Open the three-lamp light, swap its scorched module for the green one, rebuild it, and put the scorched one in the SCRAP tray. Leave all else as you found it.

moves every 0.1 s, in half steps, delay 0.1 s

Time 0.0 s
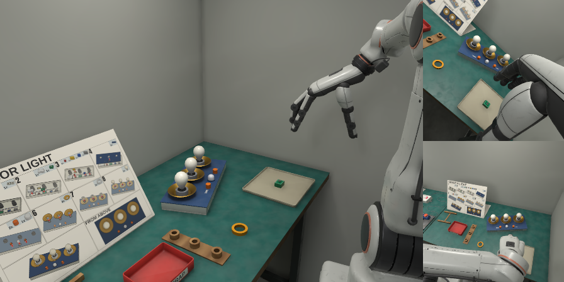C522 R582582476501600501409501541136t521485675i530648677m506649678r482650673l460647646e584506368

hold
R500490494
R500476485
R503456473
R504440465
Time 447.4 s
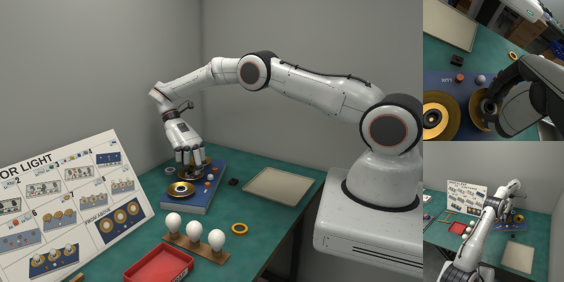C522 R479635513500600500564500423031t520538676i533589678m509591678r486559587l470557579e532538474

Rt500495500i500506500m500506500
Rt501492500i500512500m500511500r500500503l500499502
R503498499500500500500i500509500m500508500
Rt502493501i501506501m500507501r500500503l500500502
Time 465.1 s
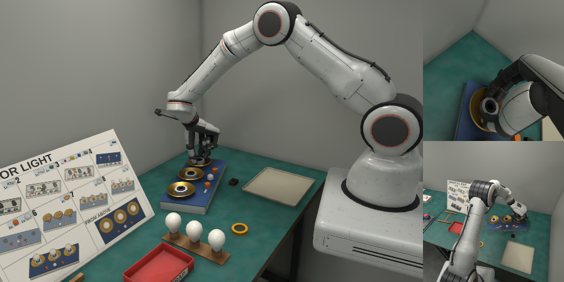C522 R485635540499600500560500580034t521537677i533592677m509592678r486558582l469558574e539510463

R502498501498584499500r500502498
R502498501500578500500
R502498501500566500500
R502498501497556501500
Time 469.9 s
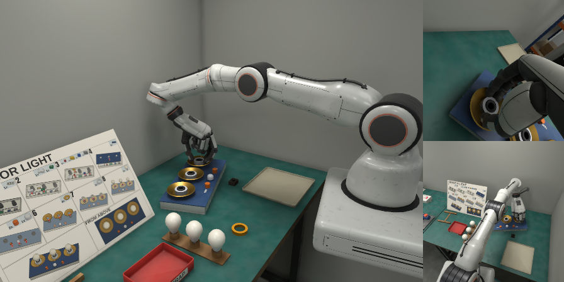C522 R485635540500600500600500492036t522537677i534593678m509595679r486560580l469559573e531546475

R503494499500462500500t500497500i500503500m500503500
R501496498500448500500t500496500i500506500m500506499r501497504l500499502
R501496498500440500500m500504499r500498509l501497507
R501496498502432501500r500500507l501498505
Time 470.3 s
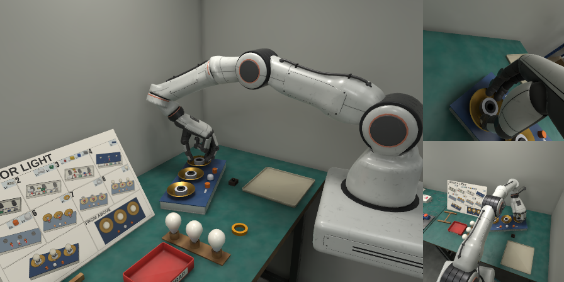C522 R485634541500600500599500516042t522534677i534597678m509599678r486559581l469559573e532534472

R501496498502422501500t499499500r500500504
R499496497502414501500i500502500r500500503l501498504
R501496498502410501500
R502496496502408501500r500500503l501499504
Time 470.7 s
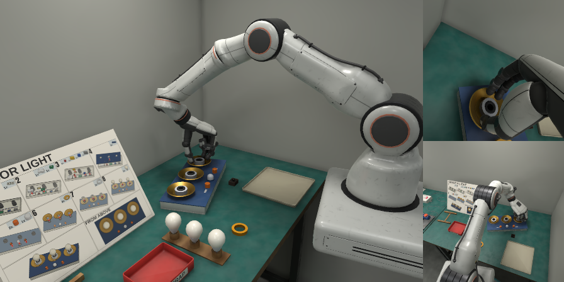C522 R485634541500600500574500568045t521533676i534599678m509601678r486558589l470556579e537515465

R502498496502410501500r500500503
R501498498502408501500r500500503l500501502
R503498499502408501500t500502500i500498500m500497500r500499502
R503498499502408501500t500504500i500496500m500495500
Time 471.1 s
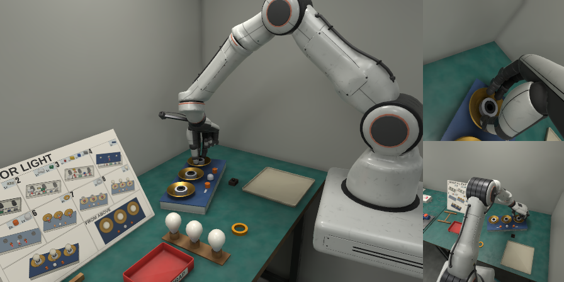C522 R484634540500600500512500599046t521533676i534600678m509600678r486558593l470555583e547500461

R503498497499416502500t500504500i500496500
R503500497499448502500t500504500i500496500m500495500
R502502501t500499500i500496500m500495500
R500504500t500498500i500496500m500495500
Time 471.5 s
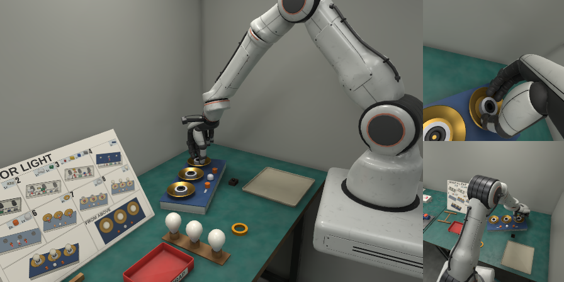C522 R485634539501600500456500590036t521537676i534595678m509594678r486557594l470556584e556495463

R502502501499500502500i500496500m500501500
Ri500496500
Ri499500500m500499500
Rt501507499i499497499m500495499r500500498l500500499
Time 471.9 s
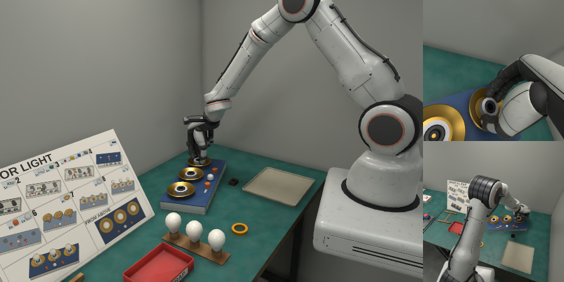C522 R485635539500600500456500590037t521535676i534592678m509594678r486557594l470556584e556495463

R502500501500520500500t501514497i499494498m500492497r500500496l501500496
R502498501500558500500t501519496i499491498m500490497r500500496l501501496
R500498500502584501500i499492498r500500496l501501496
R500498500503592499500t501518496i499492498r500500496l501501496
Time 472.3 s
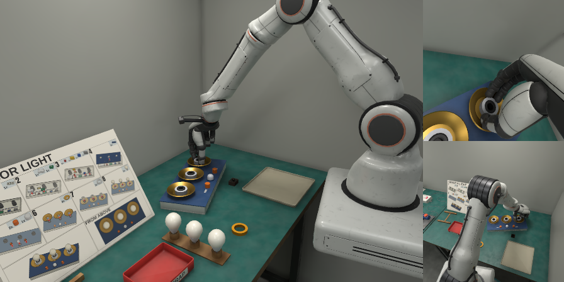C522 R485635540499600499475501597033t522537676i534591678m509592678r486557590l470556581e553496462

R500498500501592498500r500500496
R500500500499592497500r500501496l500501497
R502498501499592497500r499501496l500501497
R502498501501592498500
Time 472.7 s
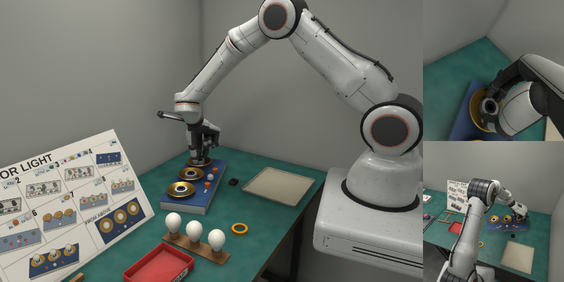C522 R485635540499600500543500590033t521537676i534590678m509592678r486557585l470557577e542505462

R502500501501590498500r499501497l500501497
R500498500498586499500
R500498500498578499500
R502500501500566500500t502518496m499490496r500502499l500501499
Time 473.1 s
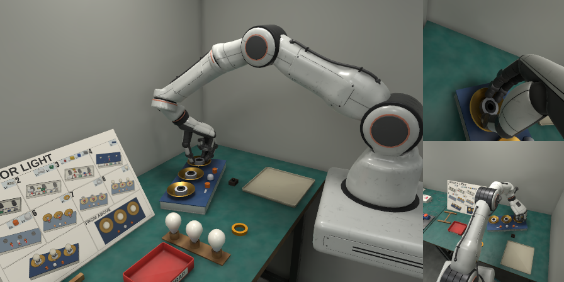C522 R485635540500600501590500544033t521538676i534590678m509592678r486558581l469559573e534524468

R502498501499556502500
R502498501499552502500t502516497m500491497
R500500500499536502500t501507499i499497499m500496499r499500500
R500498500500516500500t500499500i500501500m501500500r500499501l500499500
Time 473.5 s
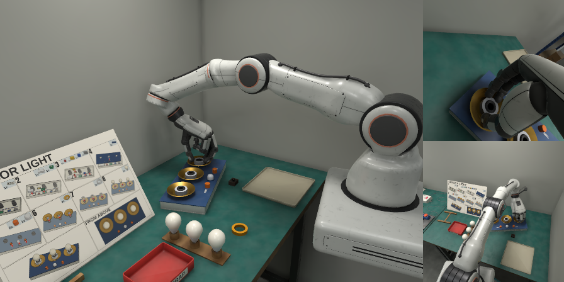C522 R485635540500600501600500499032t521538676i534591678m509592678r486560580l469560572e531542474

R500496500m500501500
R500492500499498502500t500498500i500501500m500501500
R502492501499482502500t500497500i500501500m500501500l501500500
R502492501500460500500t500496500i500503500m500503500
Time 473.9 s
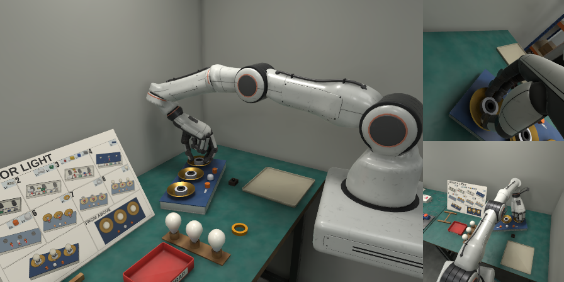C522 R485634541500600500600500494037t521536677i534593678m509596679r486558581l468559573e531543475

R501496498500448500500t500496500i500507500m500506499r500498504l501498505
R501496498502440501500t500499500r500499509
R501496498502430501500t500499500m500502499r500499508l500500506
R502496496501420498500t501499500i499502500r500499504l501499505
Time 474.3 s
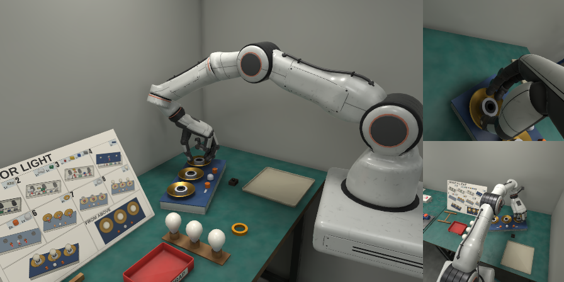C522 R485634541500600500596500528044t521534676i534598678m509600678r486557586l469557577e533529470

R502498496503414499500r500500503l501499506
R501498498502410501500r500500503l501498504
R501496498502410501500t500499500l500500502
R501496498502408501500r500501502l500500501
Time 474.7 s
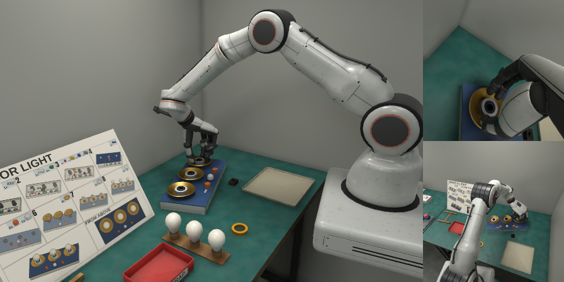C522 R485634540500600500559500580045t522533676i533600678m509600678r486557592l470556583e539510463

R501498498502408501500i501501500
R503498497500410500500t500503500i501497500m500497500
R503498497499408502500t500504500i500496500m500495500
R503498499501416503500i500496500
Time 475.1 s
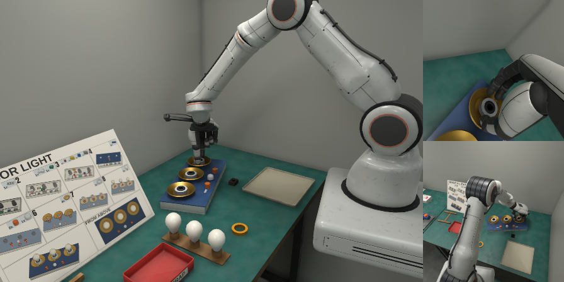C522 R485634540501600500494500600045t522533676i534599678m509600678r486557594l470556584e550497461

R503502499501452503500t500503500i500495500m500495500
R503504499t500503500i500496500m500495500
R500502500t500499500i500495500m500495500
Rt500499500i499500500m500499500
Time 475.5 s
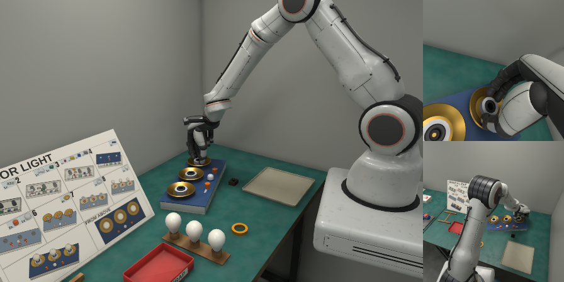C522 R485635539500600500456500590035t522537676i534593678m509594678r486557594l470556584e556495463

Rt500507498i499498499m500497498r500500499l501500499
Rt501515497i499495498m500494497r500500496l501501496
R502500501500508500500t502519496i499492498m500492497
R501500503500542500500r500500496l501501496
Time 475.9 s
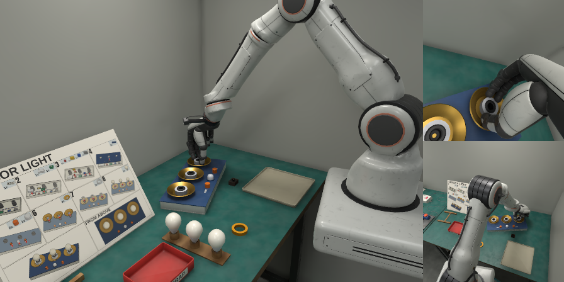C522 R485635539500600500457500590033t521538676i533592677m509593677r486557591l470556582e556495463

R501500503500576500500m499491497r500500496l501501497
R501500503500590500500t501518496r500500496l500501497
R501500503501592498500r500501496l500500497
R502500501501594498500r499501496l500501497
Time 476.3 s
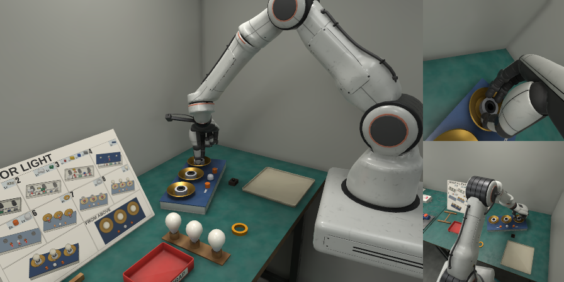C522 R485634540499600500510500599032t522538676i533591678m508592677r486557586l470558578e549498461

R502500501501594498500
R502500501501594498500r499501496l500501497
R502500501499592497500
R502502501498588499500
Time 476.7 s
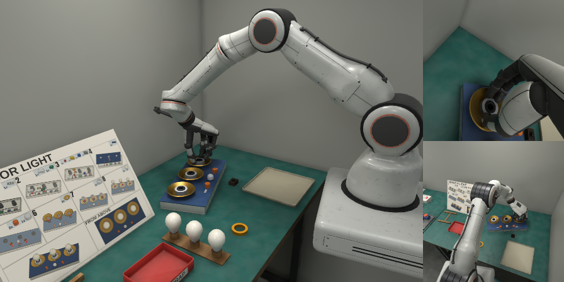C522 R485634540499600501572500569032t521539676i533591677m508592677r486558582l469559574e538511463

R502502501498582499500r500502498l500501499
R503500499498572499500
R503502499498562499500
R503502499500554500500
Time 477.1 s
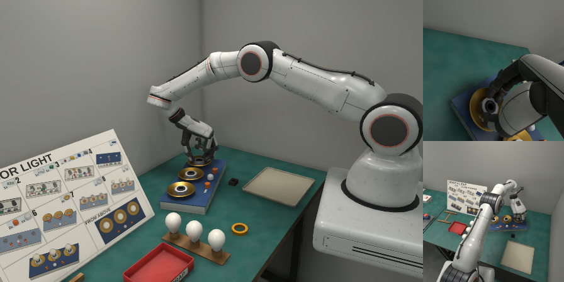C522 R485634540500600501598500518031t521539676i533591678m508593677r486560580l469560572e532531471

R503500499499544502500t501510498i500496499m500495499
R502500501497524501500t500502500i500499500m500499500
Rt500499500i500501500m500501500
R501496498t500499500i500501500
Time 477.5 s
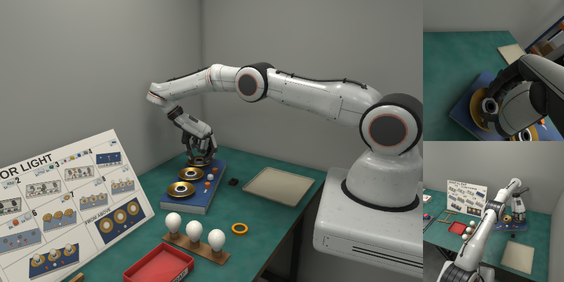C522 R485634541500600500600500492033t520538677i534592678m508594678r486560579l469560572e531546475

R501492498500492500500t501498500i500502500m500501500
R501494498500470500500t500498500i500503500m500502500
R501496498502452501500t500496500i500506500m500505500r500499502l501498503
R502496496502442501500m501505500r500499505l500498504
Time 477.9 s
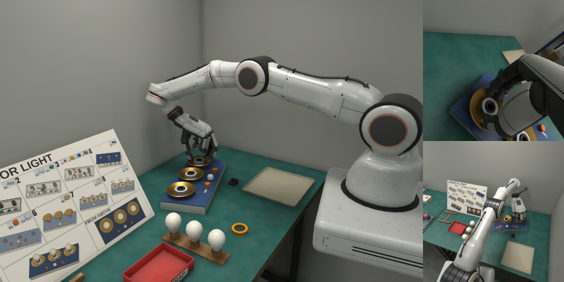C522 R485634541500600500600500508038t521536677i534595678m508596678r486560580l469560573e531542474

R502496496500434500500i500504500r500496507l501497508
R501496498500426500500t501499500r500498508l500499505
R501496498502418501500r500500506l500501504
R501496498502412501500r500501505l501500502
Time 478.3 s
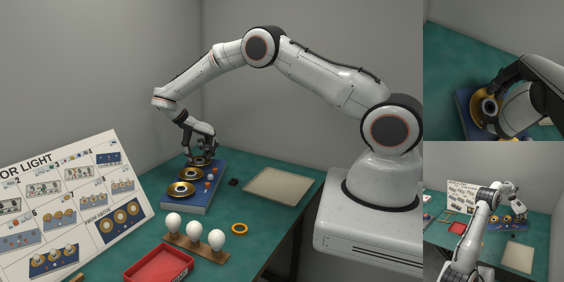C522 R485634541500600500582500557044t521534676i533599678m509600678r486557588l469557580e534521467

R502496496502408501500r500500503l501500502
R501496498502408501500r500500503
R502498496502408501500r500500502l500499502
R502498496502408501500t500501500m500499500l501498502
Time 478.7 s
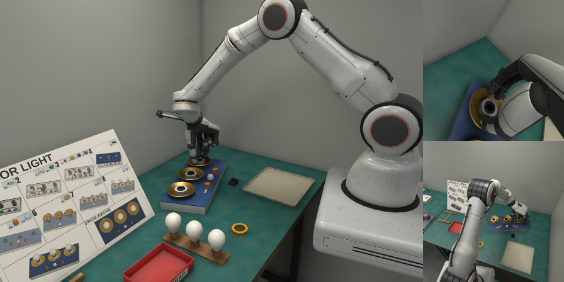C522 R485634540501600500527500596045t522533676i533599678m509600678r486557593l469557582e544504461

R503498497499408502500t500505500i500496500m500495500
R503498499499410502500
R503500499501438503500t500504500i500496500m500495500
R503504499501474503500t500499500i500496500m500495500
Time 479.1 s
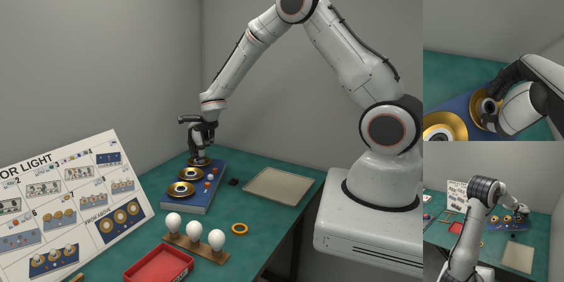C522 R485634539501600500461500592037t522537677i533596678m509595678r486557594l470555584e554495462

Ri500496500m500495500
Ri500496500m500500499
Ri500496500m500501499
Ri500496500m500501500
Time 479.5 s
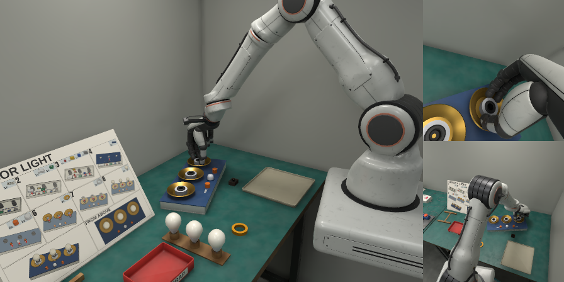C522 R485635539500600500456500590036t522536677i534592678m509594678r486557594l470555584e556495463

R503500499500502500500t500505499i500499499m500497499r500500499
R502500501500528500500t501512497i499496498m500493498r500500496l500501497
R501500503500564500500t501519495i499492497m500491497l501500496
R502500501500586500500r500500496l501501496
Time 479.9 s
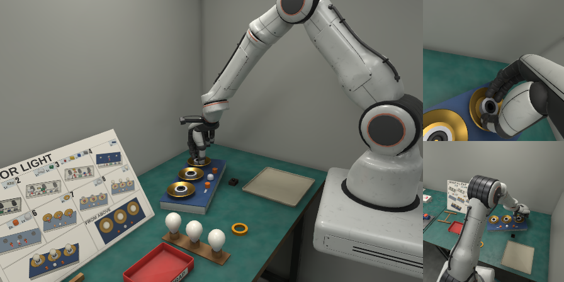C522 R485635540500600500470500595033t522537676i534591677m509592677r486557591l470556582e555495463

R502500501500592500500t501518496r500500496l501501496
R502500501501592498500r500500496
R502500501499592497500r500501496l500501497
R502500501499592497500t502518496r500501496l500501497
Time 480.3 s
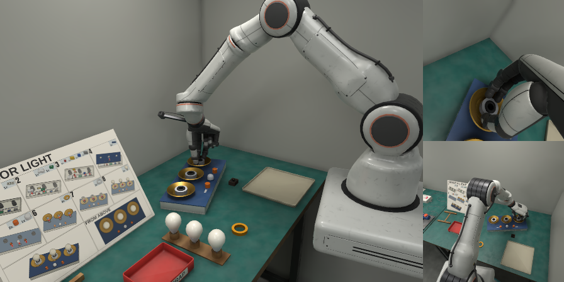C522 R485635540499600500538500592032t521538676i534590677m509592677r486557586l470557578e545503461

R502500501499592497500
R502500501499588497500r499501496l500501497
R502500501500584500500
R502500501500576500500
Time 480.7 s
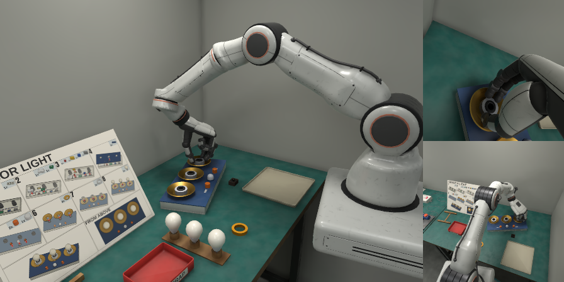C522 R485635540500600501591500541032t521539676i534590677m509593677r486558581l469558573e533524468

R502500501498564499500m499491497r500502498l500501499
R502500501497556501500
R502500501499552502500t502513497i498494499m500492498
R503500499500532500500t501505499i499498499m500497499r500499500
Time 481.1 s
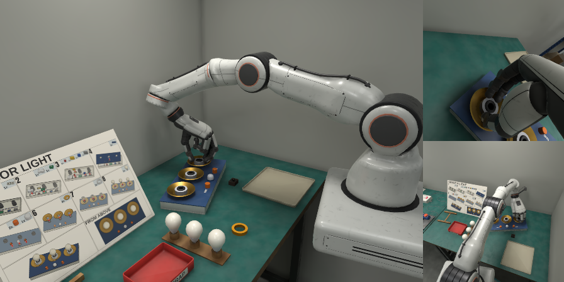C522 R485635541500600500600500501031t521539676i534590677m509593678r486560580l469559573e531539473

R501500498500512500500t500499500i501500500m501500500r500499501l500499501
R501496498499502502500t500498500i501501500m500501500r500499501
R502492501499496502500t500498500i500501500m500502500
R502492501500478500500t500498500i499502500
